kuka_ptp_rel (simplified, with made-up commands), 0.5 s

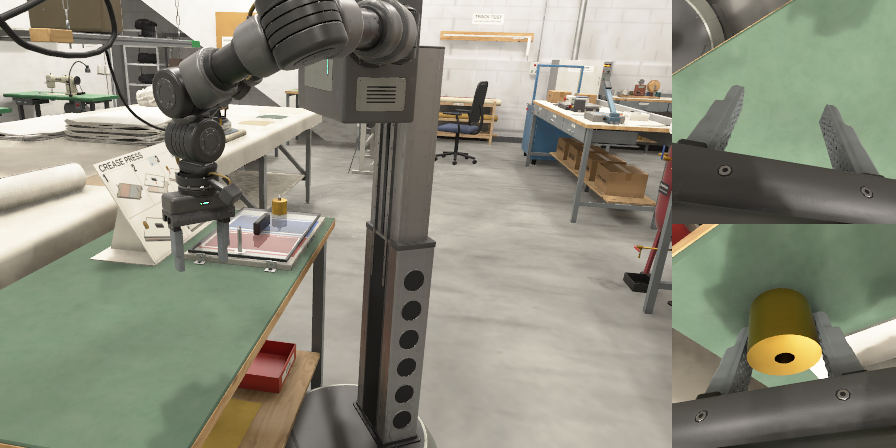R joints 55 59 -113 47 -20 31 53, 455 -627 23, 24 24 -94, -70 71 0, 51. L joints 93 51 -117 109 -66 -6 75, 459 367 207, 0 0 -100, 95 32 0, 69. Torso joints 928. Base. Camera 533 1229 553, -33 -89 -31, -94 34 3

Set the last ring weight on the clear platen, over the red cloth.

R: PTP_REL {A1 7.37, A2 15.41, A3 1.28, A4 27.44, A5 -6.50, A6 -13.86, A7 -1.32}
R: GRIP(41.4)
L: PTP_REL {A1 -0.04, A2 0.01, A3 -0.01, A4 -0.16, A5 0.06, A6 0.06, A7 -0.16}
